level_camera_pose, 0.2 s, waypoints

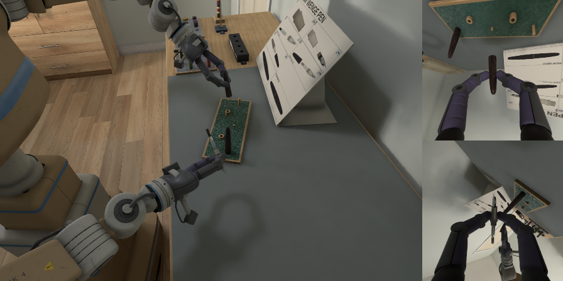R -5 447 367, 70 20 69, -62 64 45, 7, tips 0 -9 145, 0 14 146. L 20 399 610, 67 67 -33, 33 14 93, 9, tips 0 13 145, 0 -12 146. Base. Camera 560, -3 72 69, 100 5 0
R499612342570520569438564545007t500500500i500500500 L505600402567567467533514593009t500500500i500500500 B500500500

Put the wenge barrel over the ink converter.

R499612342570520569438564545000t500519490i500469483 L499595393569556454544519588000t500489495i500517491
